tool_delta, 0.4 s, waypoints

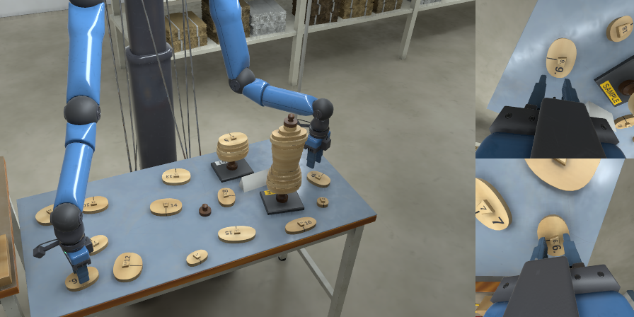R -417 1133 900, 0 100 0, 59 0 -81, 34. L 309 1098 1398, 0 100 0, -64 0 -77, 34. Base. Camera 1166, 2 62 79, 100 -3 0

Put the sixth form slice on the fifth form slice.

R500501508500500500500 L500500500 B500500500
